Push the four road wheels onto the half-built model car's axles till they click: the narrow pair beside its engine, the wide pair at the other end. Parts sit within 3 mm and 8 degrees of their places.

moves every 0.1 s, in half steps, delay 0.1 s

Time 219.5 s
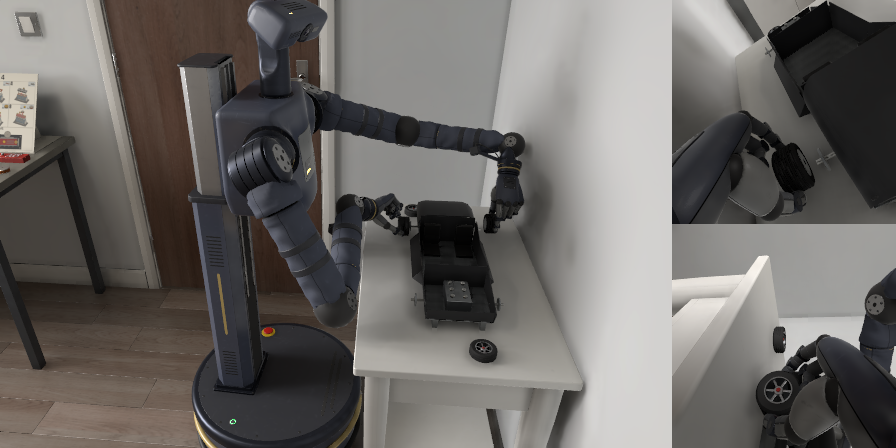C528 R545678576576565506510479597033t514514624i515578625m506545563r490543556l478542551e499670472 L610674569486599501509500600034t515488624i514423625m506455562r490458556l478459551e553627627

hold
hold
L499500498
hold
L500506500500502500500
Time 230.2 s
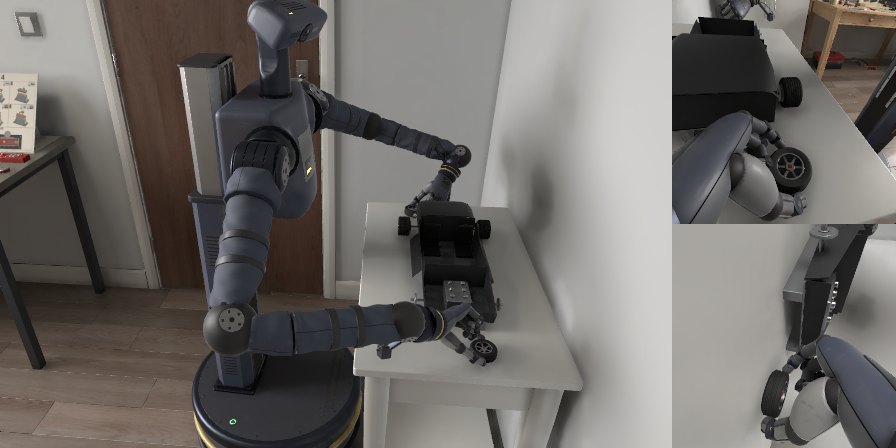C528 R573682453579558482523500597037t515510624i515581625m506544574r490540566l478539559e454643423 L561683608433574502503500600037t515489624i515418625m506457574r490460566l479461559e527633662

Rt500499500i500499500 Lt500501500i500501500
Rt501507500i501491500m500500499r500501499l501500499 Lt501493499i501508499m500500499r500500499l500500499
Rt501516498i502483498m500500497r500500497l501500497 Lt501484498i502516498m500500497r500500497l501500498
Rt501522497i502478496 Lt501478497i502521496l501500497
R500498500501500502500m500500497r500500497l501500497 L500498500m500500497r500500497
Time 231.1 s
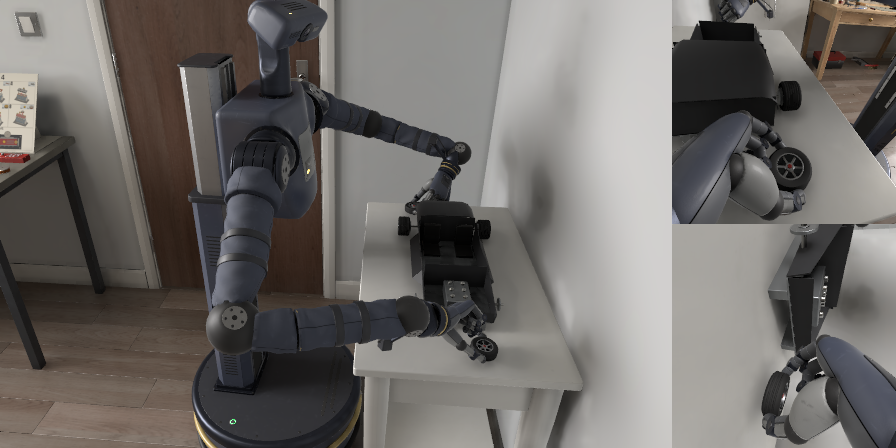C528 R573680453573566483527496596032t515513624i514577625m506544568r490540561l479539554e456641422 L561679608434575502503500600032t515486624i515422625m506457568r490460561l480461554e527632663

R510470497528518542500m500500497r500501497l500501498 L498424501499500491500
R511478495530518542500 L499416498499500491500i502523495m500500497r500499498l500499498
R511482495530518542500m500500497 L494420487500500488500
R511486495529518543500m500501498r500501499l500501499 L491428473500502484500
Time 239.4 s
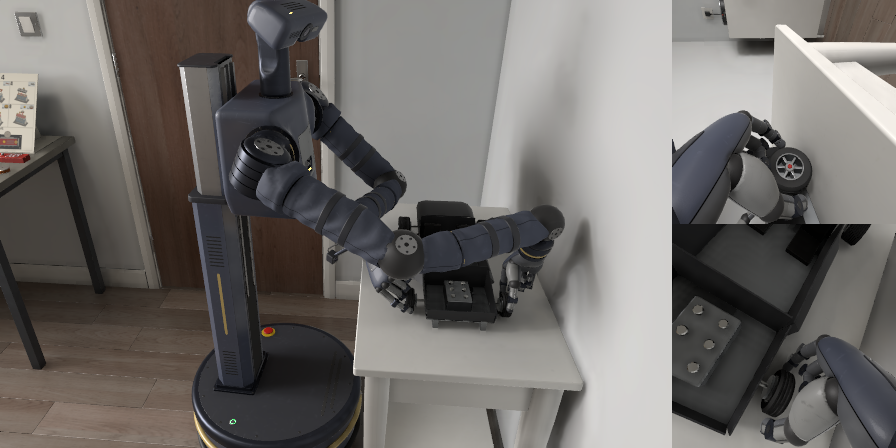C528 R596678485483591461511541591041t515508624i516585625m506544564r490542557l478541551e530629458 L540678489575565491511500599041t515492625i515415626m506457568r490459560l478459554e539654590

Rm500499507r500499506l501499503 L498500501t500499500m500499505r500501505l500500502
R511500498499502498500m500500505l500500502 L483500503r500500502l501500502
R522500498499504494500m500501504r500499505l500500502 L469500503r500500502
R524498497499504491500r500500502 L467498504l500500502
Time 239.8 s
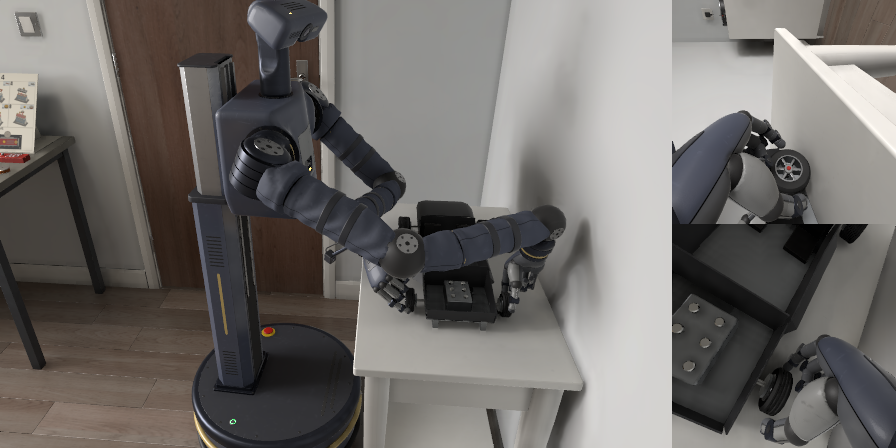C528 R597678485483591461512541590041t515508624i516585625m506543573r490540563l478540556e531629459 L538678490575566491511500599041t515491625i515415626m506456574r490460565l478460557e538654590

R519496493501504490500r500500502 L472498508l500500502
R507492481500506493500l500500502 L485500518
R497488469501510495500 L497500530
R493486462503516501500l501500501 L504502537501498502500
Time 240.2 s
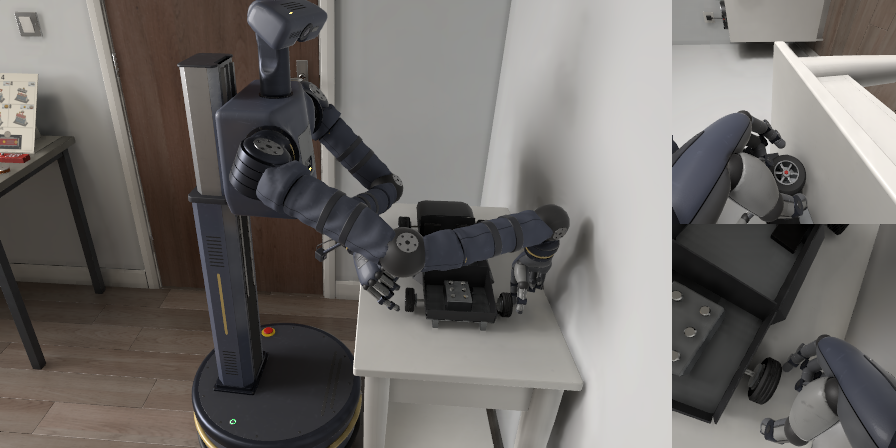C528 R600676482487592462519540590041t515508624i516585625m506544574r490540566l478540558e531628459 L533678492575565491511500599041t515491624i515415626m506456574r490460566l478461559e536656590

R492486463506520506500l501499501 L505502539
R489490474506522513500 L509500527e510494524
R487496487506524517500 L513500511e512490512
R487498498506524522500 L519500500501498502500
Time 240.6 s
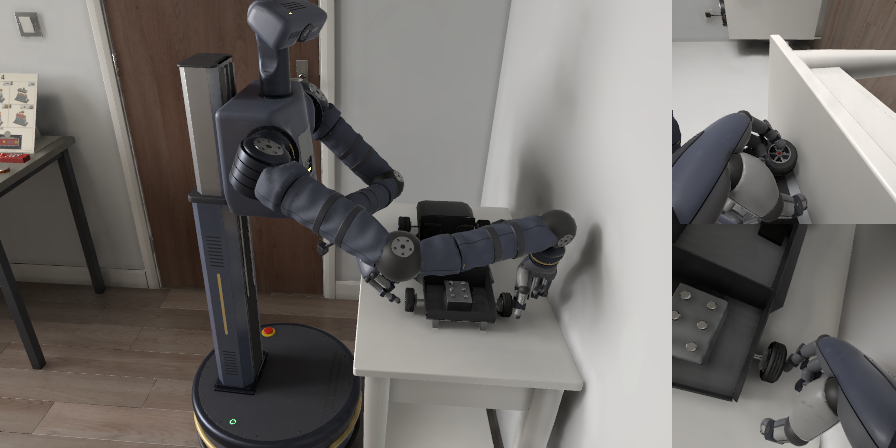C528 R598674475476592468530538588041t515508624i516585625m506544574r490540566l479539560e529627454 L535678499575566492511500599041t515491624i515415626m506456574r490460566l478461560e538656597

R485500502506522522500 L520500497
R485500502503512512500 L516500500
R484502500500504504500 L513500499
R482504501 L521500499i499500500
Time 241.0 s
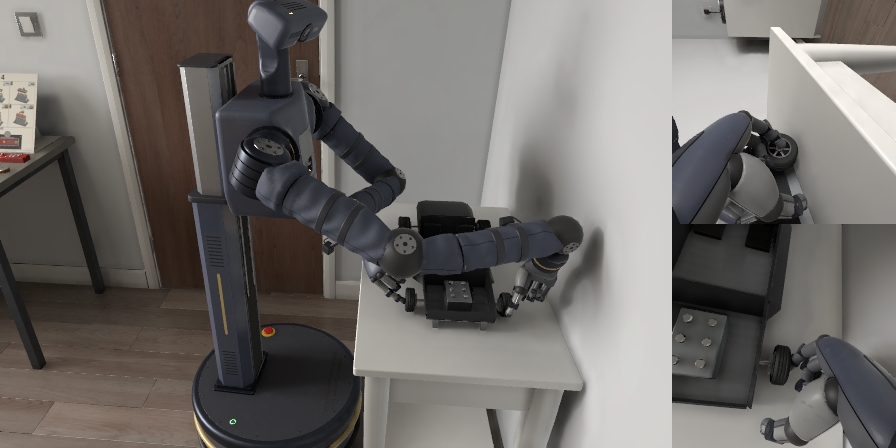C528 R595674476462589475537539585042t515508624i514586625m506544574r490540566l479539560e530626456 L538679499574567492510500599041t515491624i516415626m506456574r490460566l478461560e539655598

R479508504i502497500 L525502499
R476510503i504495501 L531504500
R473510505i504493501 L533504501
Ri505491501 Li496497500
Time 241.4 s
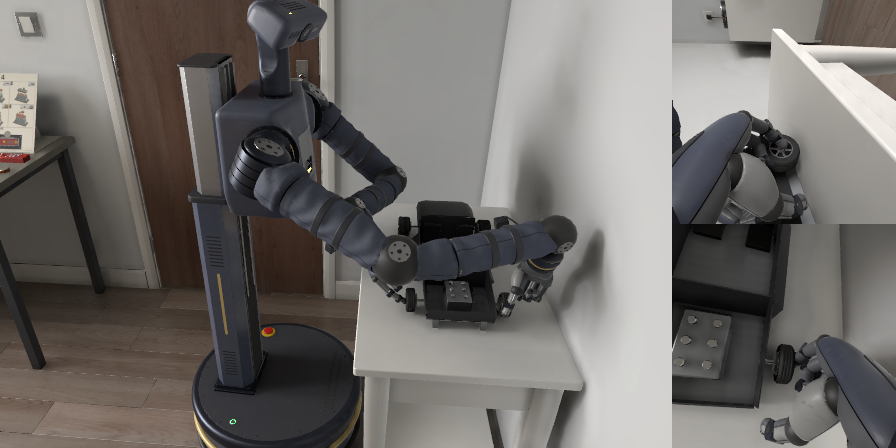C528 R593674475463590476540538583044t515508624i512591624m506544574r490540566l479539560e527628453 L538678498573568490513501599039t515491624i518418625m506456574r490460566l478461560e540654599

Ri506489502 L530506503i496496500
R479512508i506487502 L530506503i494495500
Ri507485502
Ri507484501 L530506503i493495500
Ri508483501 Li494494500
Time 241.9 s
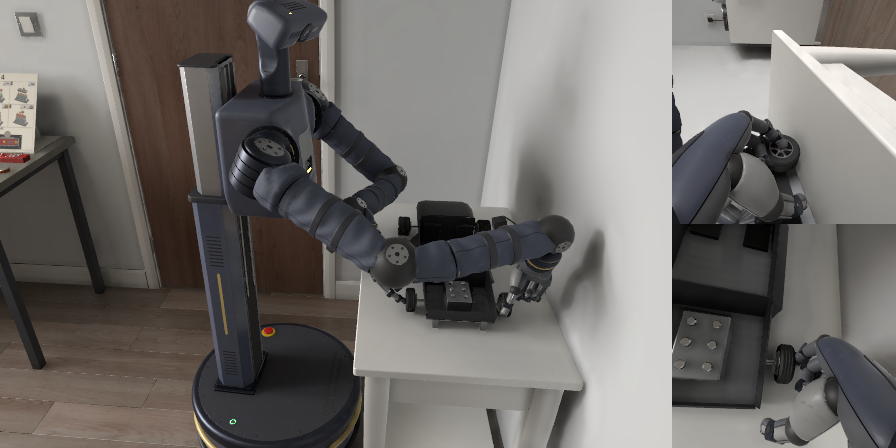C528 R593674475464590477542538583044t515508624i512591624m506544574r490540566l479539560e526629451 L538678498573568489514501599039t515491625i518418625m506456574r490460566l478461560e540654599

Ri508482501 Li493494500
R480512505i508482501 Li493494499
R487510506500488507500i509481501 L524504502i492494499
R495508503i509480501 L517502501i492493499
R504506500499490503500i509481500 L505502501
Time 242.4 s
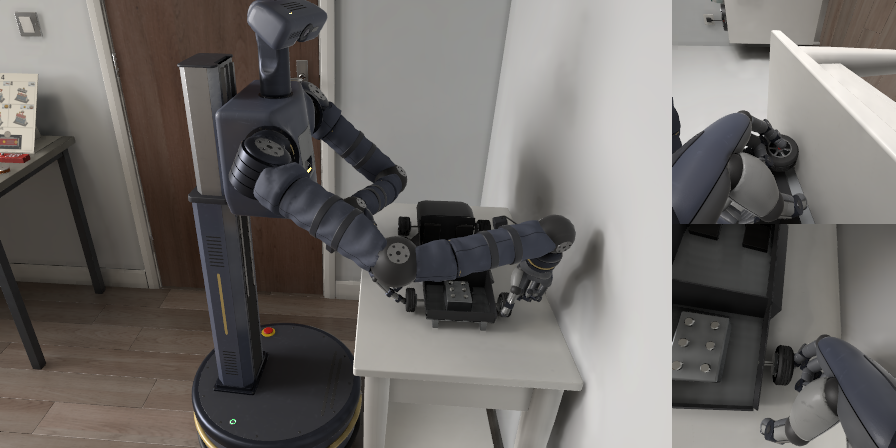C528 R593674476464590476541538583042t515508624i512587625m506544574r490540566l479539560e527629452 L538679498573568490514500599040t515491625i516416625m506456574r490460566l478461560e540654599

R513504499500492496500i508482500 L494500501i493494499
R515500498499492491500 L487496501
R516494495498494489500t500497500i504492500 L481494500t500505500i496493499
R511484495498496492500t500489500i502510502 L481486500t500513500i501491500
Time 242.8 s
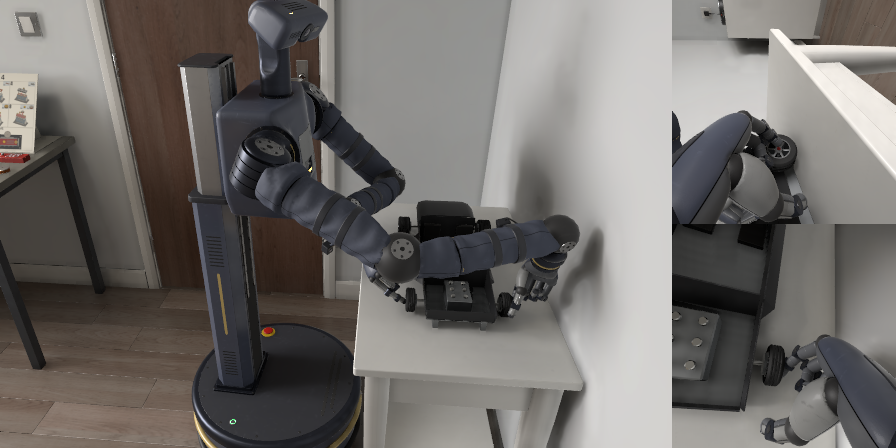C528 R597674476468592475540537584035t515508624i521573626m506544574r490540566l479539560e528628454 L536678499574567493510500599043t515491625i512410625m506456574r490460566l478461560e539656598

R506474499499498494500t500486500i501519502 L491474501t500515500i503491501
R501456502500500496500t500489500i497522500 L500450500e516480483
R498436501501502497500i494515498 L504428500
R489412502503506493500i494508498e491472470 L511404498
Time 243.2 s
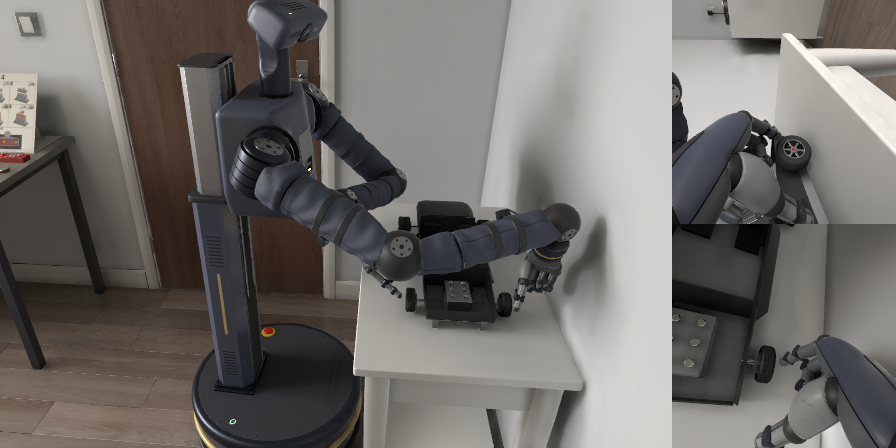C528 R598667475472593474541536584061t515494625i521595627m506544574r490540566l479539560e528626453 L535670499574567493510500600064t515507625i514399625m506456574r490460566l478461560e539654595

R480398503507510489500i495503499 L515388498
R472400501511514487500 L514390496
R471414502512516486500 L512406497e531442467
R475438501509514488500i500501500 L511430498e536434478
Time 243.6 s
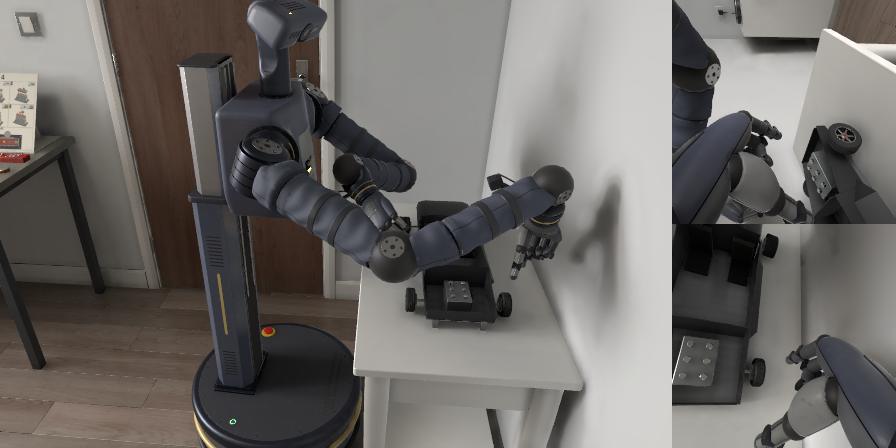C528 R594646476479596482551527582063t515493625i515599626m506544574r490540566l479539560e525621445 L538648498574567493510500599064t515507625i515400625m506456574r490460566l478461560e545646588

R480460503506510491500 L509452499e530438488
R489480502504506495500 L504476500e516466495
Le506486499
R500500500
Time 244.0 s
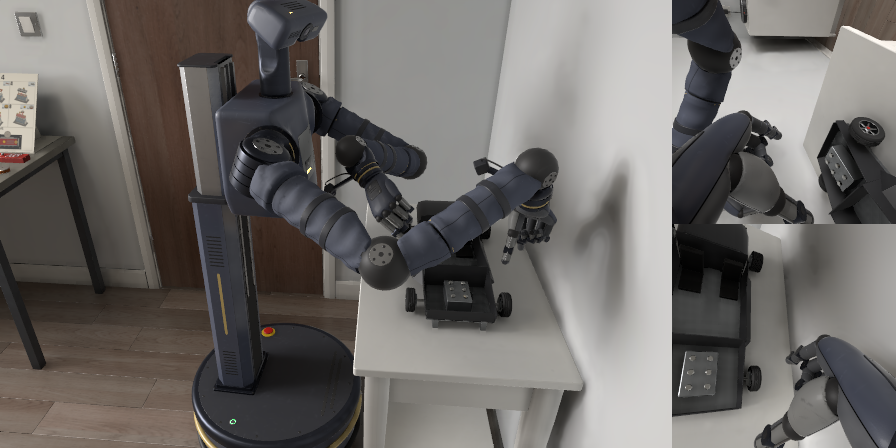C528 R591638476485598487558520579063t515493625i515599626m506544574r490540566l479539560e520621439 L539639498574567493510500600064t515507625i515400625m506456574r490460566l478461560e551634585

hold
hold
hold
hold
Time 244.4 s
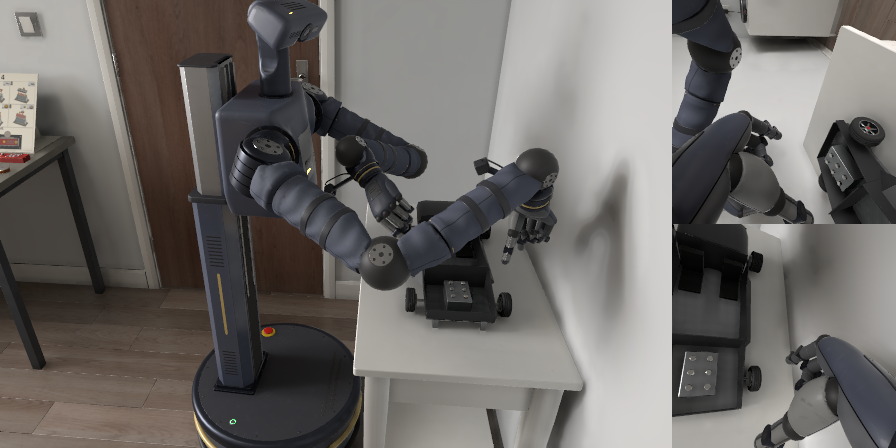C528 R591638476484598487558520579063t515493625i515599626m506544574r490540566l479539560e520621439 L539639498574567493510500600064t515507625i515400625m506456574r490460566l478461560e551633585

hold
hold
hold
hold
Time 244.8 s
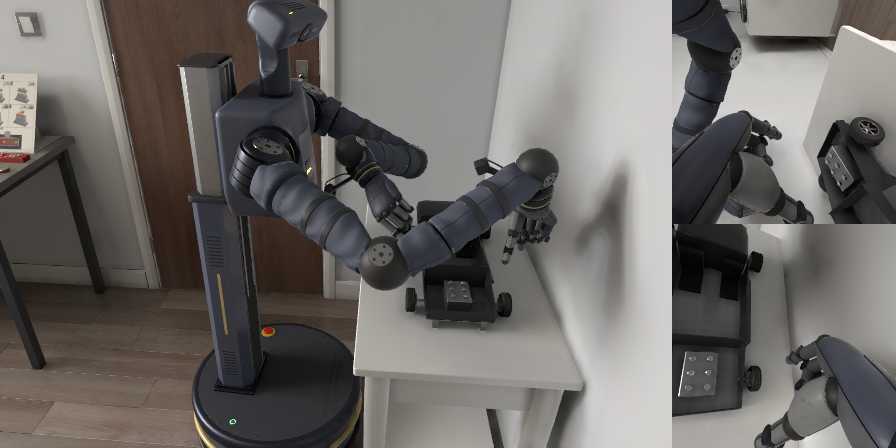C528 R591639476484598487558520579063t515493625i515599626m506544574r490540566l479539560e520621440 L539639498574567493510500600064t515507625i515400625m506456574r490460566l478461560e551633585

done
